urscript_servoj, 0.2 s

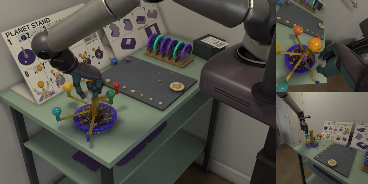R joints -63 68 -28 63 7 86 145, 440 338 161, 0 0 -100, -22 -97 0, 23, tips 15 28 124, 24 66 125, 6 65 125, -10 41 63, -21 40 57. Torso joints 863. Base. Camera -308 833 764, 60 -57 -56, -69 -72 0
servoj([-1.1051, 1.1793, -0.4893, 1.0947, 0.1152, 1.4953, 2.5245])
rq_move(195)
set_thumb([0.015, 0.028, 0.124])
set_index([0.024, 0.066, 0.125])
set_middle([0.006, 0.065, 0.125])
set_ring([-0.010, 0.041, 0.063])
set_little([-0.021, 0.040, 0.057])
set_torso([0.863])
set_base([0.000, 0.000, 0.0000])

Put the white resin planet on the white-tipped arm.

servoj([-1.1078, 1.1767, -0.4916, 1.1002, 0.1145, 1.4875, 2.5278])
rq_move(189)
set_thumb([0.015, 0.026, 0.124])
set_index([0.024, 0.068, 0.125])
set_middle([0.006, 0.067, 0.125])
set_ring([-0.010, 0.041, 0.062])
set_little([-0.021, 0.039, 0.058])
